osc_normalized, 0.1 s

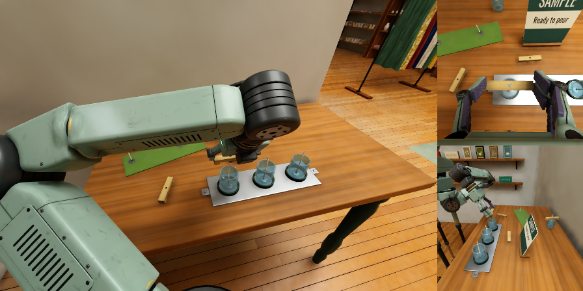R 578 -102 981, 57 4 -82, 7 -100 0, 87. Base. Camera 240 -14 1289, 77 -13 -63, -17 -99 0

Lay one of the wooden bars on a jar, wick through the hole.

[0.001, -0.001, -0.012, 0.000, 0.000, 0.000, -0.36, 0.000, 0.000, 0.000]
